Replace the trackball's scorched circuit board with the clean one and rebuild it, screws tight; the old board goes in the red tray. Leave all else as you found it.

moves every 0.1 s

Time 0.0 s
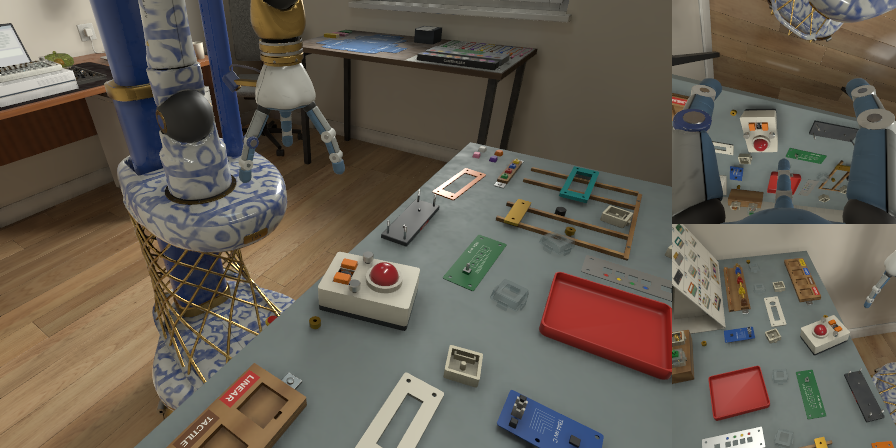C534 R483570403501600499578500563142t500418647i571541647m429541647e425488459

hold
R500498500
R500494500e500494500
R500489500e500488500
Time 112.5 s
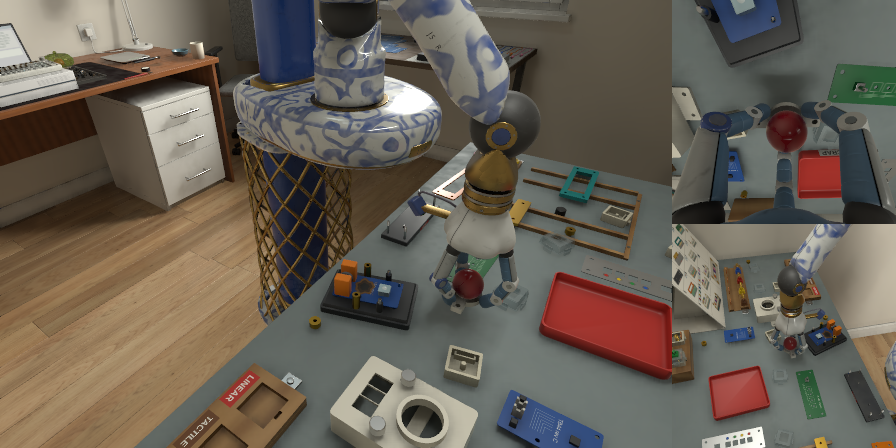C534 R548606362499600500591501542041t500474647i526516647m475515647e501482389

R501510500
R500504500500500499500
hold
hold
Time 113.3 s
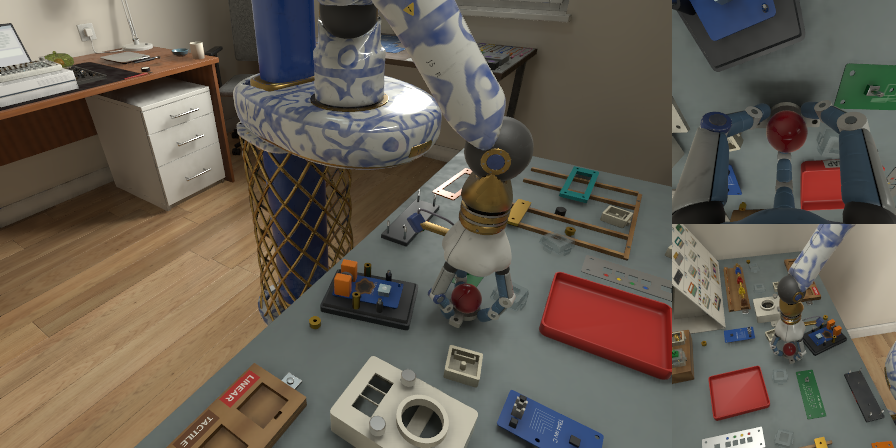C534 R548612362501600501591499541041t500474647i526516647m475515647e502487387

R500507500
R500506500
R500504500
hold
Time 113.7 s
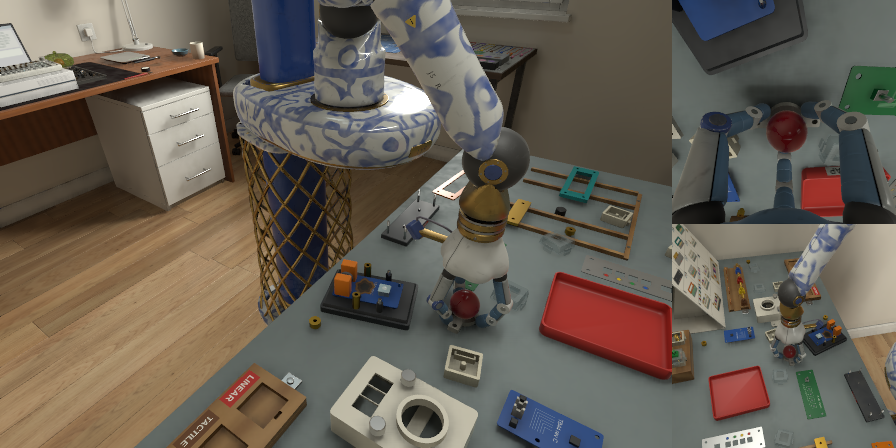C534 R548615362501600501591499541041t500474647i526516647m475515647e503488386

hold
Rt500507498i490496496
Rt500505498i492497497m508495497
Rt500502499i497499499m503498499
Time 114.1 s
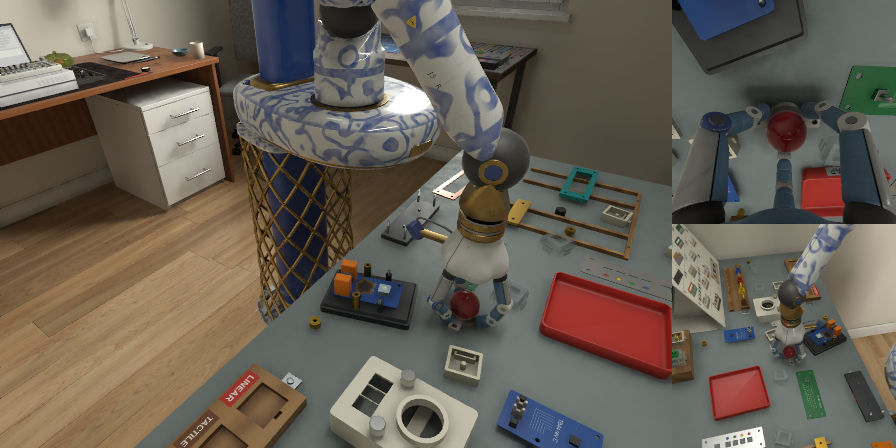C534 R548615362501600501591499541041t500473647i526516647m475515647e503488386

Rt500499500i501500500m499500500
Rt500499500m499501500
Rt500498500i502501500m499501500
Rt500498500i502501500m498501500
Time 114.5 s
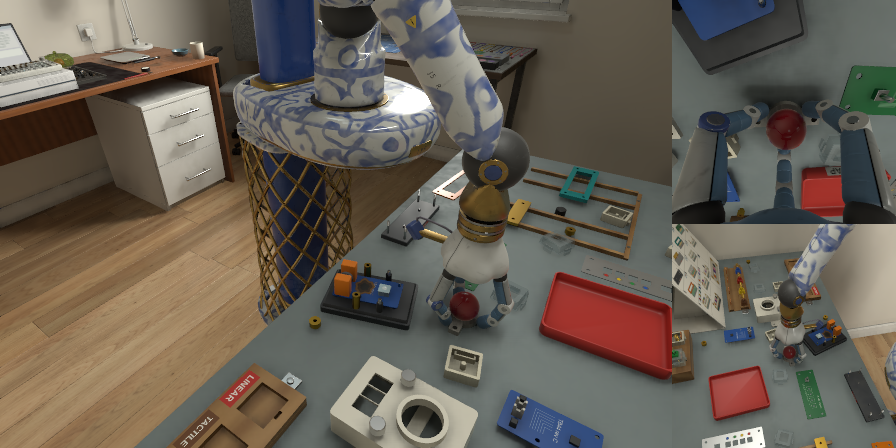C534 R548615362501600501591499541045t500471647i528516647m473516647e503488386

Rt500494500i505503500m495503500
Rt500494500i503502500m496502500
Ri501500500
hold
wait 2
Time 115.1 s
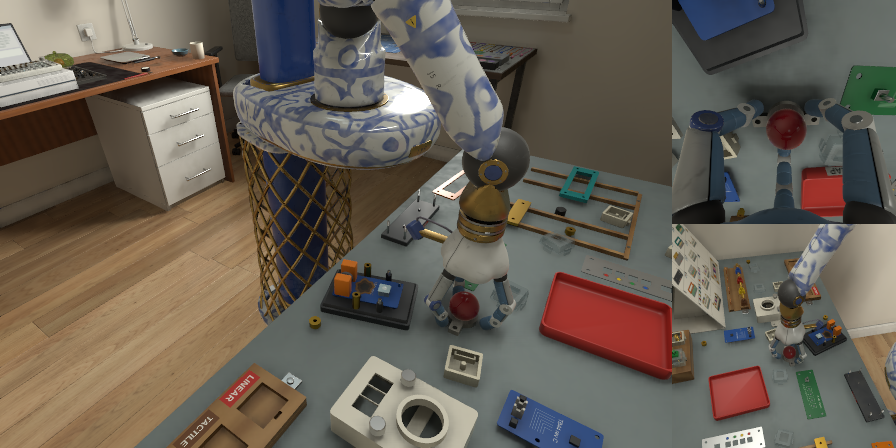C534 R548615362501600501591499541054t500465647i531518647m469518647e503488386

R500493500
R500485500
R499478500e490489506
R500476500e490487507
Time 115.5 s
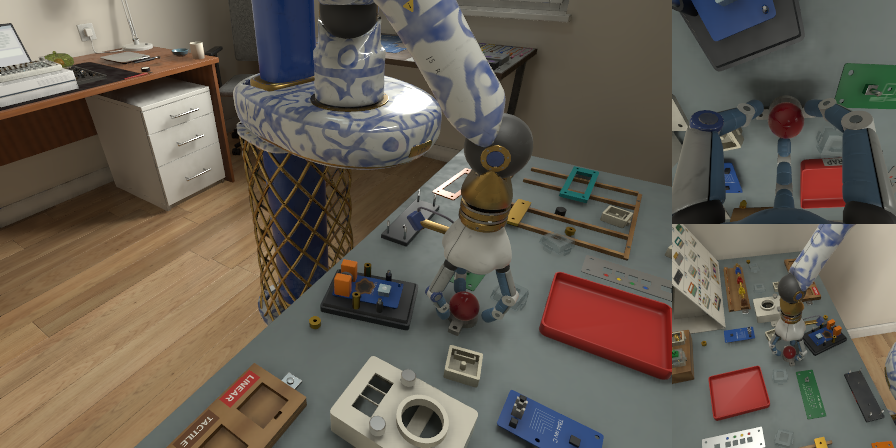C534 R548609362501600501591499541054t500465647i530517647m469518647e501485388

R500479500501500500500
R500485500
R500492500
hold
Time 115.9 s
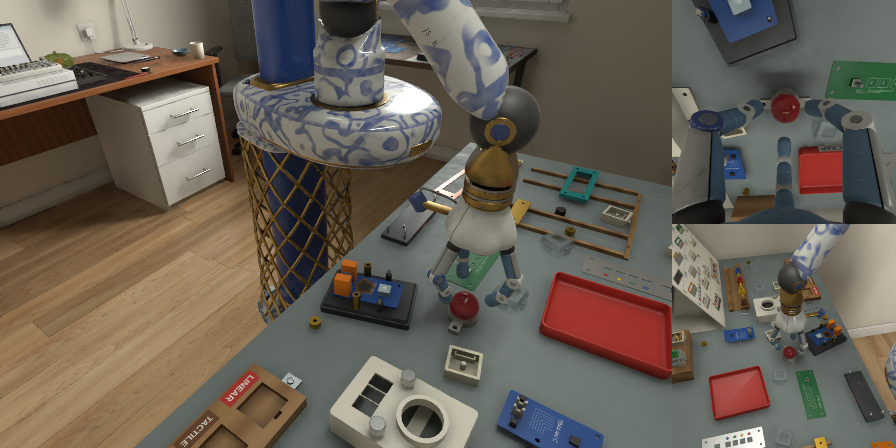C534 R548603362501600501591499541054t500465647i530517647m469518647e499481390

hold
hold
R494493502500510500500t500506500i495497500m505497500
R486487505500522500500
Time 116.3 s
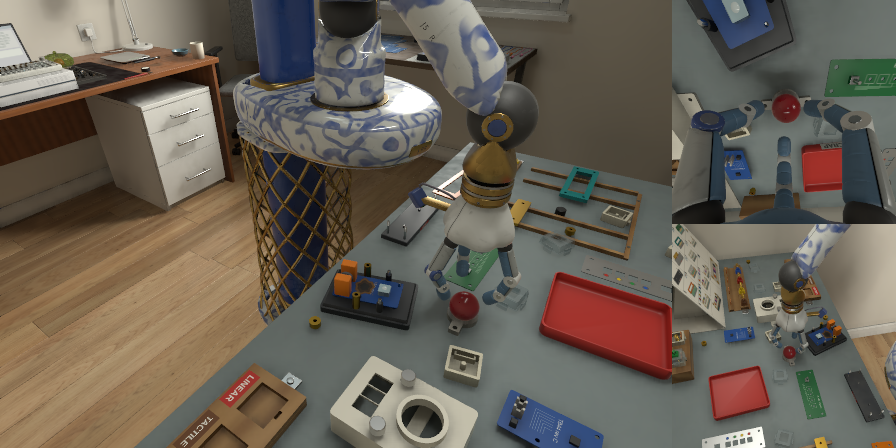C534 R546601362501600501595499532049t500468647i528516647m471517647e499480391

R477490509500536501500t500506500i495497500m505497500
R470497512500546501500t500502499i497498499m503498499
R467500512500551501500t500507498i491495497m509494497
R466500513500552501500t500503499i496498499m504497499e500483514
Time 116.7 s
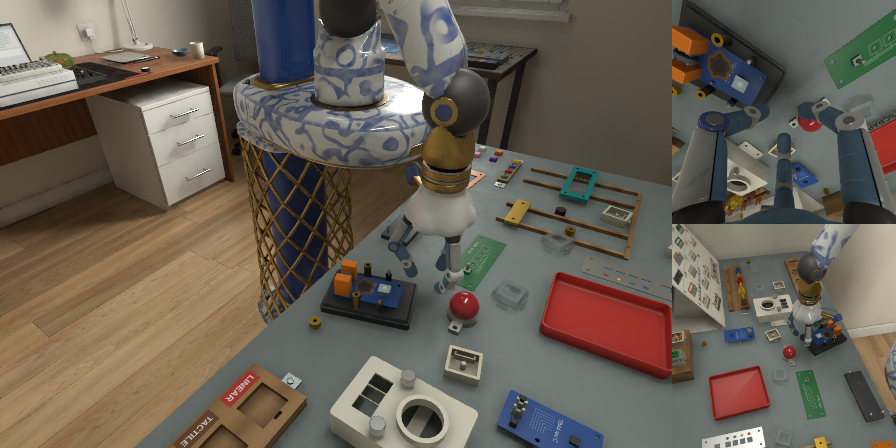C534 R536599367501600501597499475038t500473646i523513646m476514646e498471397

R467500513500552502500t500507498i492495497m509495497e500486513
R467500513500552501500t500497501i503502501m497502501e501487512
R467500513500552501500
R466500513500552501500i505503502
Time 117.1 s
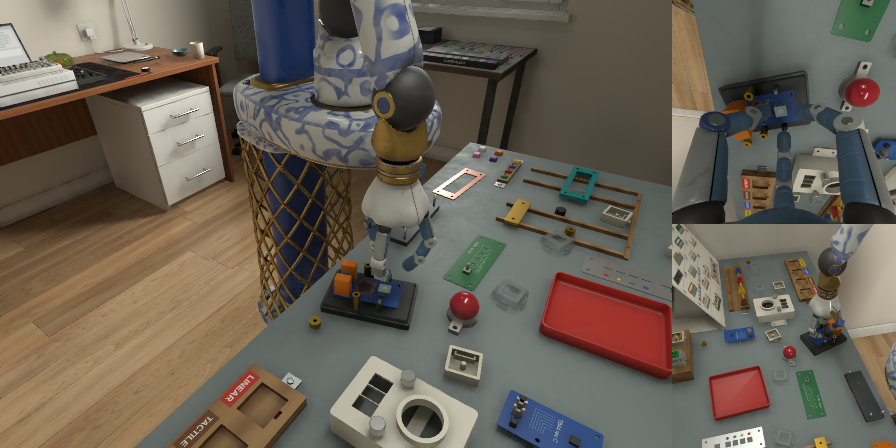C534 R520600372501600500545500411036t500473646i522513646m478513646e498465402

R467501512500552501500
R468501512500551501500
R472500510500543501500
R479500508500532501500
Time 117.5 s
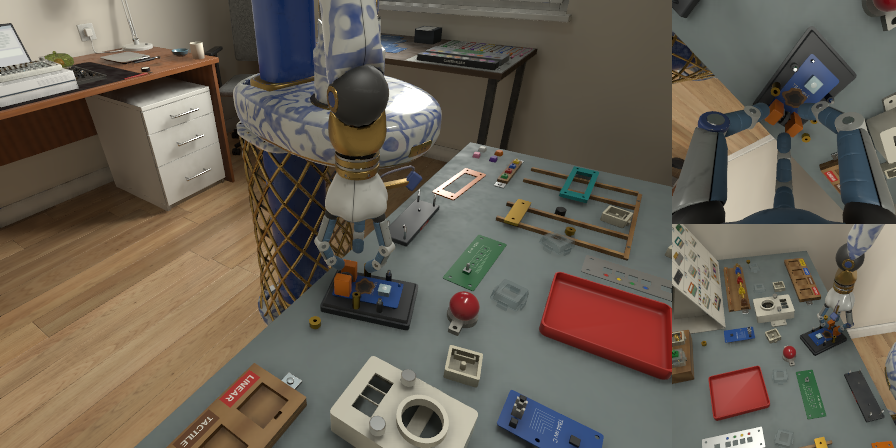C534 R507600377500600500479500402038t500472646i523514646m476514646e498462405

R489500504500517500500
R497500502500506500500
hold
R500500500
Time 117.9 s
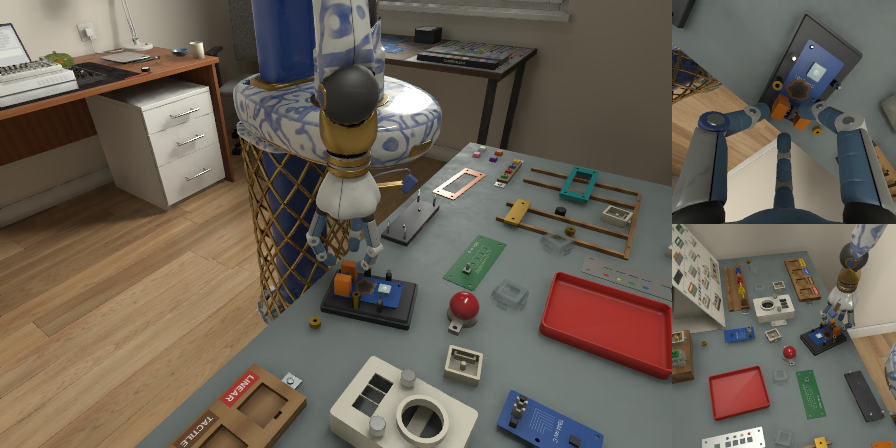C534 R505600378500600500469500405038t500472646i523514646m476514646e498461406

R500501500
R500509499
R500516499
R500518499
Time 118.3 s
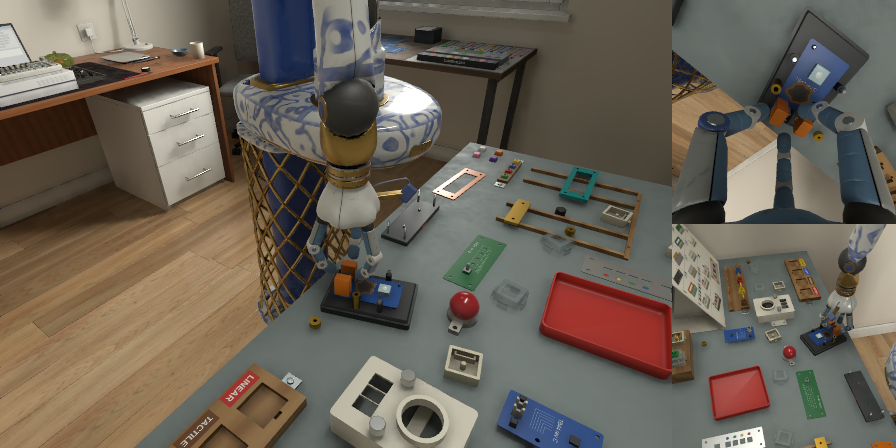C534 R505605377500600500469500405038t500472646i523514646m476514646e499464403

R499515500500499500500
R500509500
hold
hold
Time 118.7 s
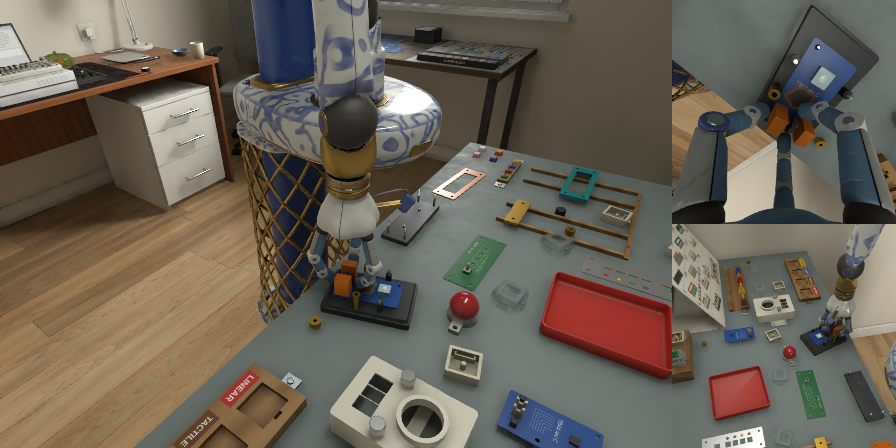C534 R505608377500600500470500405038t500472646i523514646m476514646e500467400

hold
Ri498498501m502499501
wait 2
Ri497499500m502499500
Rm503499500
Ri497499500m503499500
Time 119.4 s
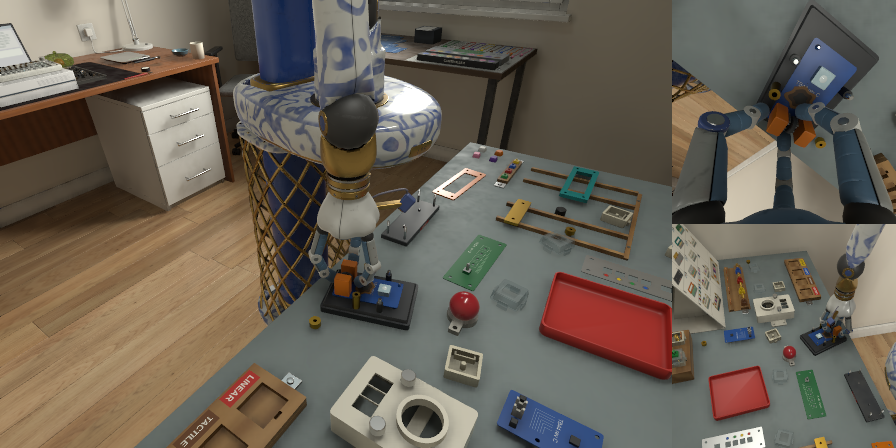C534 R505608377500600500470500405034t500472646i520512647m480512647e500467400

Rm502498500
Ri497498500m502498500
Rm502498500
Ri497498500m503499500
hold
Ri497499500m503499500
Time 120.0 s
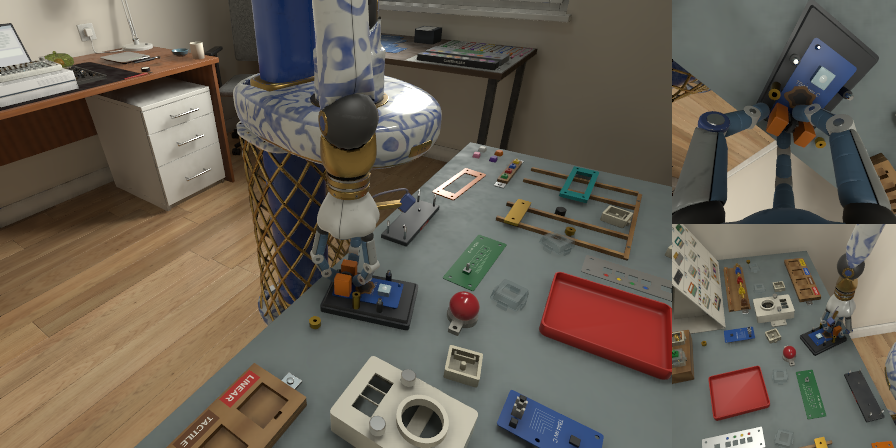C534 R505608377500600500470500405029t500472646i517510648m482510648e500467400

R500499501
R500493500i497500500m503500500
R500487500m504500500
R500481500i496500500
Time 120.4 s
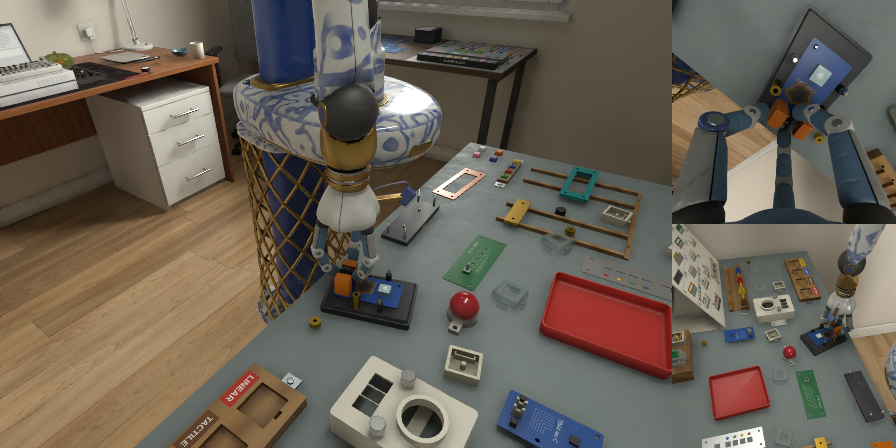C534 R505604377500600500470500405029t500472646i517510649m482510649e499465402

R501479499
R507483492500501500500
R514490484500503500500
R524496474501504500500e509506493
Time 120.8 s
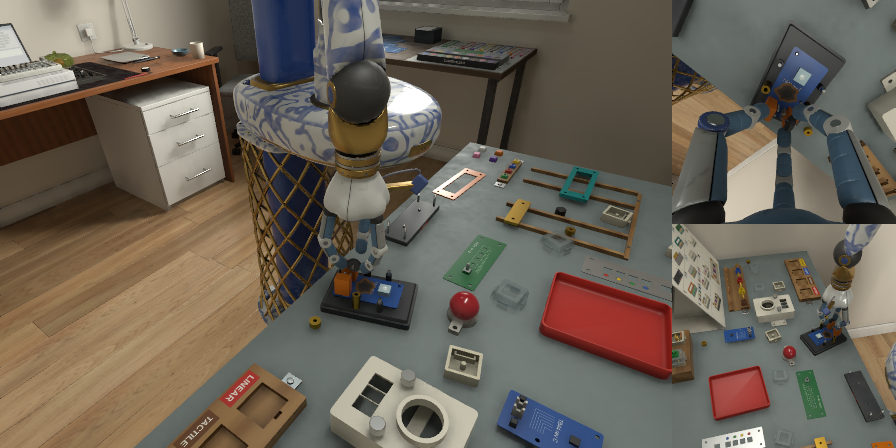C534 R509598373500600500467500405029t500472646i517510649m482511649e500461406

R531499466501505500500e513512487
R536501461500506500500e518515483
R537501459499507500500e520517483
R537501459499506500500e521519483
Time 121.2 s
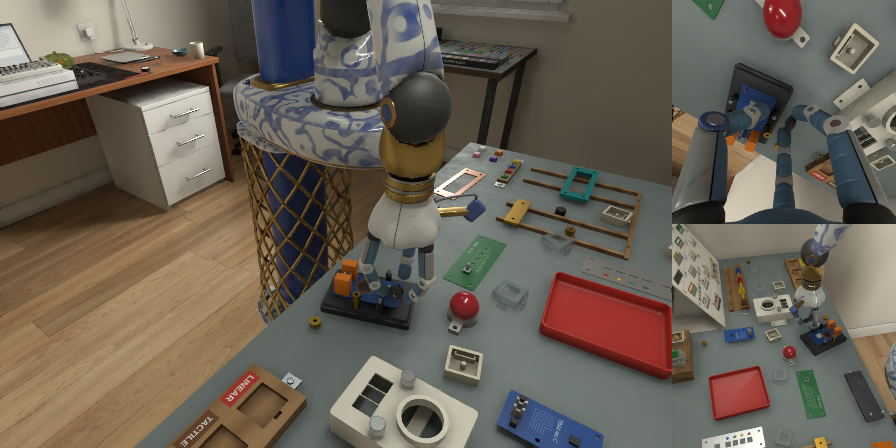C534 R524598357500600501459501409029t500472646i517510649m482511649e506467400

R537501460499506500500e521521484
R537501460499506500500e521522484
R537501460499506500500e521525484
R536501460499506500500
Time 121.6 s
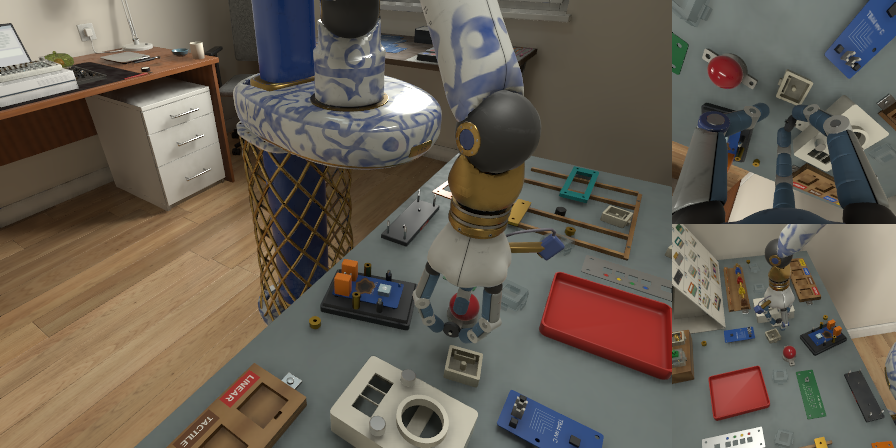C534 R540599340500600501451500413029t500472646i517510649m482511649e515477393

R537501460499506500500
R536502461499506500500
R533505464499506500500
R522512475
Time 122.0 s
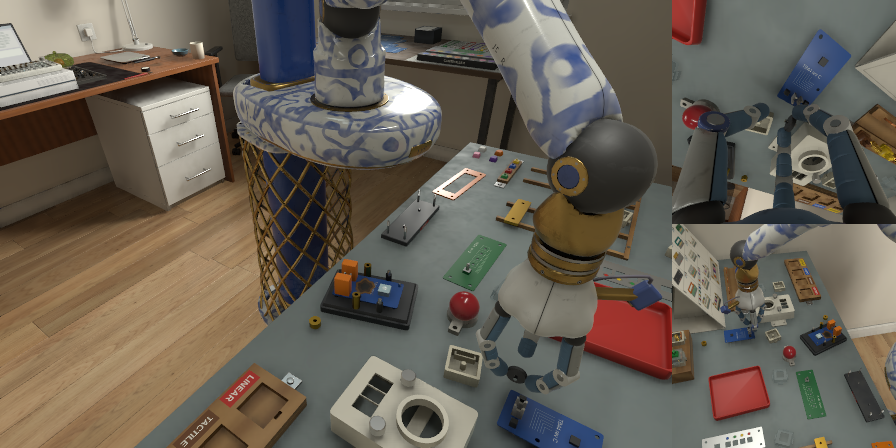C534 R555600325499600501444501417029t500472646i517510649m482511649e525491387

R511517487
R504512495499501499500
hold
R500500500499500500500
